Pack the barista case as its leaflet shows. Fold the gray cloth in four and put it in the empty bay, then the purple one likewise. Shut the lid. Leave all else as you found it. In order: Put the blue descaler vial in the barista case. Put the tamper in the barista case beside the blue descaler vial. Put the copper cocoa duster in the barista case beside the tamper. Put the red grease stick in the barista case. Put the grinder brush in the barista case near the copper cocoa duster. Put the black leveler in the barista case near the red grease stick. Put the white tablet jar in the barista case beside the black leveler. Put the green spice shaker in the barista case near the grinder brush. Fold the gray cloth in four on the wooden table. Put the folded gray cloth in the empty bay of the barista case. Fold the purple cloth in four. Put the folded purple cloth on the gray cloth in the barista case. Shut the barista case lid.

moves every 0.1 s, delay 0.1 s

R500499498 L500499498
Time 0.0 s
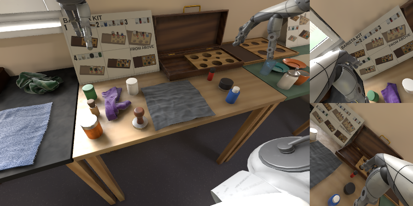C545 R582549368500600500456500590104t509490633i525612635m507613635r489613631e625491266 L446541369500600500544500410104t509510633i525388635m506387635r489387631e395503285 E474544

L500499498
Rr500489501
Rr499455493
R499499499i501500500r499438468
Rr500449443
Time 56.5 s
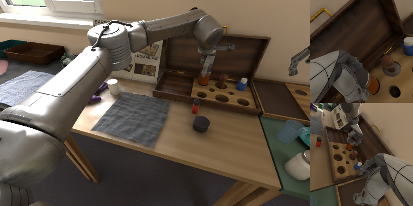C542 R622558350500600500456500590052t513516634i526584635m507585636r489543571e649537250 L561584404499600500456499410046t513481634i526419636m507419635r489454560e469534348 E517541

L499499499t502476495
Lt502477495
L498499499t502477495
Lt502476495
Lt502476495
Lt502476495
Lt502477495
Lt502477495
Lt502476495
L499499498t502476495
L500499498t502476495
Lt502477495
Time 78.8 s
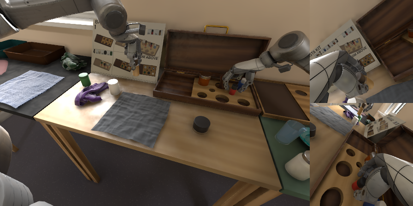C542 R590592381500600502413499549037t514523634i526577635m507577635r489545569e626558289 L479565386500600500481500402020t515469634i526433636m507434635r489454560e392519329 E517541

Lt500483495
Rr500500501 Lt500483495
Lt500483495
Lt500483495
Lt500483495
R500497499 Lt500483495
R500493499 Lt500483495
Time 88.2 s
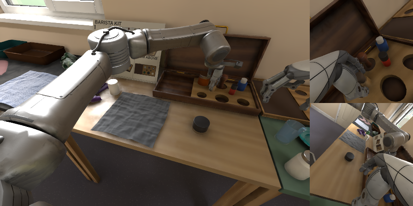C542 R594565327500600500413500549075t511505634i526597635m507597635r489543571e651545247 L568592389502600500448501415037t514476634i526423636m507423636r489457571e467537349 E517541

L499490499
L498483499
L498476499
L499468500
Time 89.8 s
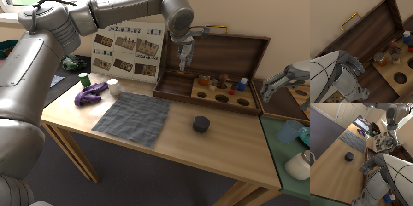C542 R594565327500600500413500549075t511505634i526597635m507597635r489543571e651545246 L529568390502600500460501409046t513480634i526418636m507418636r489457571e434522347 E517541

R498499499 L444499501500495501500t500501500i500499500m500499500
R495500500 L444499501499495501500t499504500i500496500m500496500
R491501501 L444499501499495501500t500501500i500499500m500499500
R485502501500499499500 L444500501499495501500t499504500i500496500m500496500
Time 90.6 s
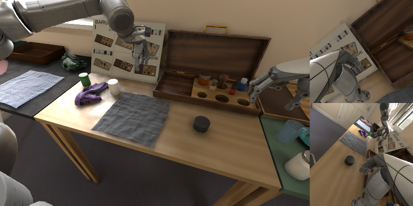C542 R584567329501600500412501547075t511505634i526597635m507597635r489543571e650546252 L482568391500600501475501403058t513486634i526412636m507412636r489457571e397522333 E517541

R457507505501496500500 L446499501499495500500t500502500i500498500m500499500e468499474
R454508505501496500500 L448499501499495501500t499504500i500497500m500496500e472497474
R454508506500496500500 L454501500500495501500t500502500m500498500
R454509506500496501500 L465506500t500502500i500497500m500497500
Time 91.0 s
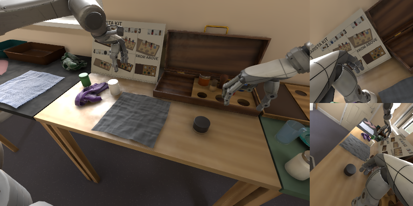C542 R566571332501600500409501542075t511505634i526597635m507597635r489543571e645548264 L460568392500600500482500402065t512490634i526409636m507408636r489457571e382522321 E517541

R456509506500497501500 L476510500500498500500t500502500
R463511504501497500500 L484515500500498501500
R471513503 L490519499
R480514501501498501500 L496523498
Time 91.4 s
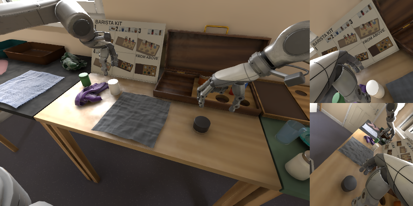C542 R548576334501600500407501537075t511505634i526597635m507597635r489543571e637550277 L450573392500600500485500401069t512492634i526407636m507407636r489457571e376523315 E517541

R488517500 L499525499
R493520500 L500527499
R497523500 L501527499
R499525499 L501525498
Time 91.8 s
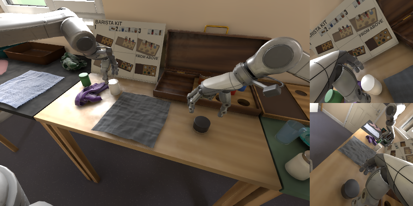C542 R543584335501600500407501536075t511505634i526597635m507597635r489543571e634554281 L449585392499600500485500401069t512492634i526406636m507406636r489457571e375526315 E517541

R500525499 L501520498
R501522498 L501513499
R501518499 L500507499
R501512499 L500502499
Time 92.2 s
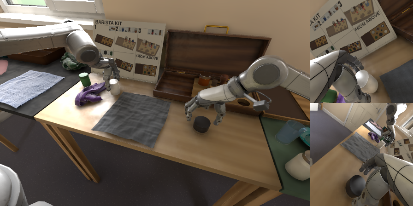C542 R543594335501600500407500536075t511505634i526597635m507597635r489543571e634560280 L449593392500600500485500401069t512492634i526406636m507406636r489457571e375529316 E517541

R500507499
hold
hold
R501499499
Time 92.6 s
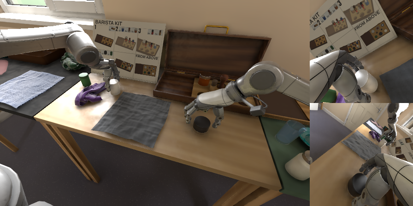C542 R543597335501600501407500536075t511505634i526597635m507597635r489543571e634562279 L449593392500600500485500401069t512492634i526406636m507406636r489457571e375529316 E517541

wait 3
R502499498 L502499498
hold
hold
L501499499
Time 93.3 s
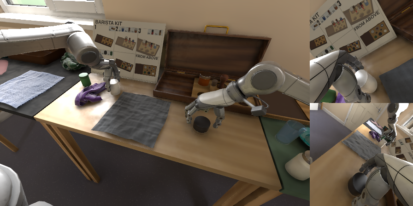C542 R543597335501600501407500536075t511505634i526597635m507597635r489543571e635562279 L450593392500600500485500401069t512492634i526406636m507406636r489457571e375529316 E517541

L501499499
Ri500499500m500499500 Lt500501500i500499500m500501500
Rt501503500i500495500m500496500 Lt500497500i500502500m500504500
Rt501504500m500495500 Li500503500m500505500
Ri500495500m500495500 Lm500505500
Rt501504500i500495500m500495500 Lt501497500i500503500m500505500
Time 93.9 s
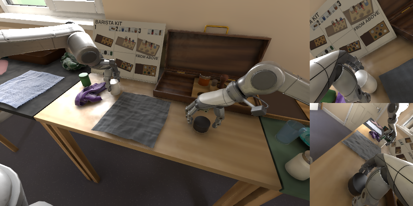C542 R543597335501600501407500536068t512508634i526592635m507593635r489543571e635562279 L450593392500600500485500401064t512490634i526409636m507411636r489457571e375529316 E517541

Rt501504500i500495500m500495500 Li500503500m500506500
Rt501504500i500495500m500495500 Lt501497500i500504500m500506500
Rt501504500i500495500m500495500 Lt501496500i500504500m500506500
Rt501504500i500495500m500495500 Lt501496500i500505500m500506500
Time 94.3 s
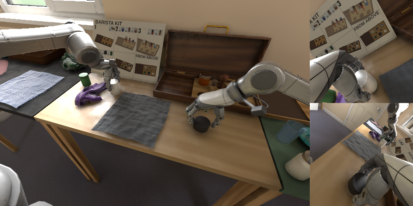C542 R543597335501600501407500536057t512513634i526586635m507586635r489543571e635562279 L450593392500600500485500401055t512486634i526413636m507418636r489457571e375529316 E517541

Rt501504500i499500500m501500500 Lt501496500i500505500m500506500
Rt500501500i500499500m500499500 Lt501496500i500506500m500506500
Rt500509499i500495500m500495499r500500498 Lt500500499i500507500m500501500
Rt501518498i499490499m499490498r500500497 Li500507499m500500499
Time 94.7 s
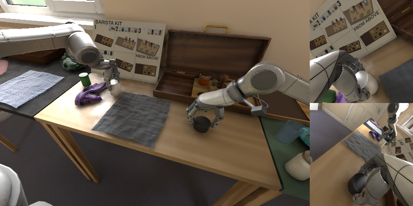C542 R543597335501600501407500536054t513515634i526584635m507585636r489543571e635562279 L450593392500600500485500401046t513484634i526420636m507423636r489457571e375529316 E517541

Rt501523496i499488498m500488497r500500497 Li500507500
Rt501523496r500500497 Lt500498500i500502499m500502499
Rt502524496i499487498m500487497r500500497 Lt501488500i499504499m499506499r500500499
Rt502524496r500500497 Lt502479497i499508498m499509497r500500497
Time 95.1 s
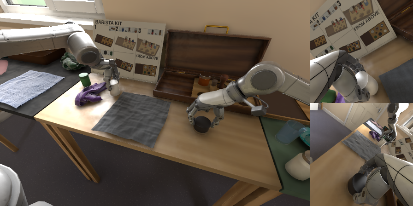C542 R543597335501600501407500536050t513516634i526582635m507583635r489543567e635562279 L450593392500600500485500401045t513485634i526424635m507424635r489457571e375529316 E517541

Rt502524496r500500497 Lt502475495i498511497m499511496
Rt502525495r500501497 Lt502476495i498512497r500500497
Rt502525495r500501497 Lt502476495i498513497m500512496r500500497
Rt502525495 Lt501476495r500500497
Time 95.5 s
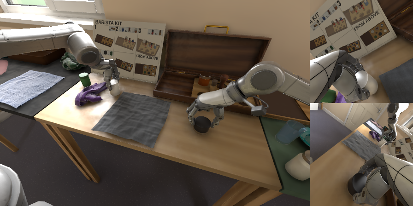C542 R543597335501600501407500536050t513516634i526582635m507583635r489544563e635562279 L450593392500600500485500401041t513482634i525424635m506425635r489457567e375529316 E517541

Rt502524496r500501498 Lt501476495r500499497
Rt502524496 Lt501476495r500499497
Rt502525496r500501499 Lt501476495r500499497
R501497499t502525495r500502499 L501496499t501480497i499511498m500510498r500499497
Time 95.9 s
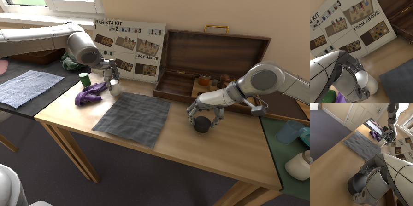C542 R543597335501600501407500536050t513516634i526582635m507583635r489545561e635562279 L450593392500600500485500401041t513482634i526424635m507425635r489456563e375529316 E517541

R501494499t502525495 L501493499t500483497i499510498m500509498
R500488499t502525496 L500487499t500483497r500499499
R500481499t502524496 L500482498t500482497r500498499
R501472499t502525496 L500474498t500482497m500509497
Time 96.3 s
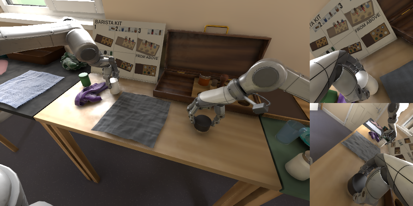C542 R543594335501600501407500536050t513516634i526582636m507583636r489547560e635561279 L450590392500600500485500401042t513483634i526425636m507425636r489454561e375528316 E517541

R502467500t502525495 L501468499t500479496i498511497m500510496
R506468505500499500500t502525495 L502463499t501477496i498512497m500511496e504488500
R511472512t502525495 L504461497t501475495m499512496
R520480522t502525495 L511464496500501500500t501475495
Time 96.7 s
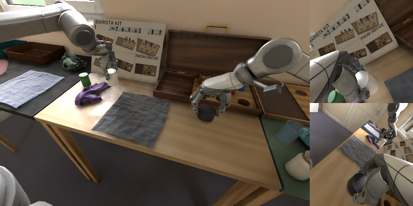C542 R545582337501600500406500535050t513516634i526582636m507583636r489547560e634554281 L450577392500600500485500401041t513482634i526425635m507425635r489453560e376525315 E517541

R528489530500499500500t502525495 L519471494500502500500t501475495
R533495536t502525496 L527480492500503500500t501475495
R534498538501498499500t502525496 L534487490500504500500t500475495i499512497
R534498538t502525495 L536493489500504500500t500475495
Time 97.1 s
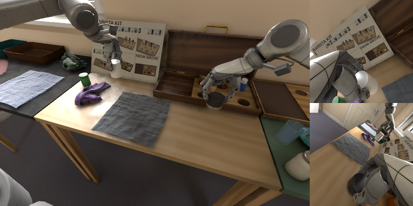C542 R556578350500600500406500534050t513516634i526582636m507583636r489547560e633553282 L459566389500600500482500402041t513482634i526425635m506425635r489453560e379521317 E517541

R534498538501499499500t502525495 L535497489500504500500t500475495
R531498535501499499500t502525495 L529498490500503500500t500475495
R528499532t502525495 L524498492500502500500t500475495i498512497
R521503524501499499500t502525495 L517498494500502500500t500475495
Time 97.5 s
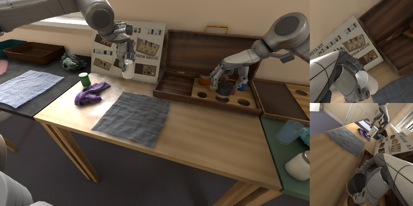C542 R570578366501600500405501532050t513516634i526582636m507583636r489547560e628552287 L472565385500600500477500403041t513482634i526425635m506425635r489453560e386521324 E517541

R514509515t502525495 L511499495t500475495
R507514507t502525495 L505498497t500475495
R502516501t502525495 Lt500475495
R500515499t502525495 Lt500475495
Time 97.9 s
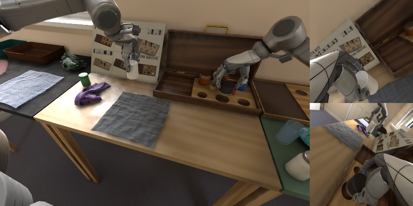C542 R575583372501600500405501531050t513516634i526582636m507583636r489547560e625553290 L476565384499600500476500403041t513482634i526425635m506425635r489453560e389520326 E517541

R500513499501500500500t502525495 Lt500475495m500512496
R500509499t502525495 Lt500475495
R500507498t502525495 Lt499475495
R500503498t502525495 L500499498t499475495
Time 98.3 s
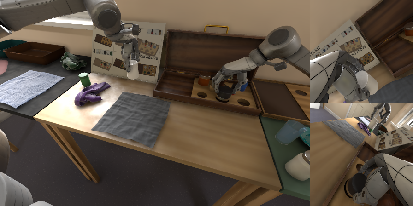C542 R575588373501600501405501531050t513516634i526582636m507583636r489547560e626556289 L476565384500600500476500403041t513482634i526425635m506425635r489453560e389520327 E517541

Rt502525495 Lt499475495
R500498499t502525495 Lt499475495
Rt502525495 Lt499475495
Rt502525495 Lt499475495
R500499498t502525495 Lt499475495
R500501498t502525495 Lt499475495
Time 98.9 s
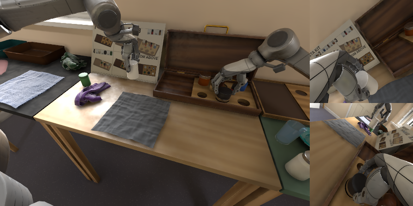C542 R575590373501600501405501531050t513516634i526582636m507583636r489547560e626557289 L476565384500600500476500403041t513482634i526425635m506425635r489453560e389520326 E517541

R500503499t502525495 Lt499475495
R500503499t502525495 Lt499475495
R500503499t502525495 Lt499475495
R500504499t502525495i498488498 Lt499475495
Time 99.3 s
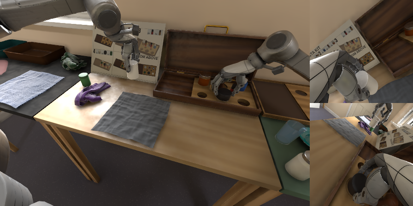C542 R575591373501600501405501531050t513516634i526582636m507583636r489547560e626558289 L476565384500600500476500403041t513482634i526425635m506425635r489453560e389520327 E517541

R500504498t502525495 Lt499475495
R500504498t502525495 Lt498475495
R500503499t502525495 Lt498475495
R500503499t502525495 Lt498475495
